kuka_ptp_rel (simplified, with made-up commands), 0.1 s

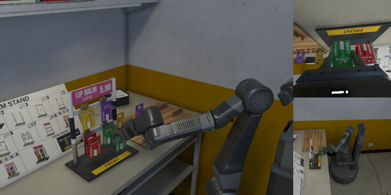R joints -44 -1 105 -45 50 70, 463 158 107, 73 -5 -68, 7 100 0, 59. Torso joints 163. Base. Camera -225 885 708, 56 -73 -38, -79 -61 1

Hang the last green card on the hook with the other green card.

PTP_REL {A1 0.95, A2 0.65, A3 -0.55, A4 0.26, A5 -0.72, A6 -0.76}
GRIP(55.1)
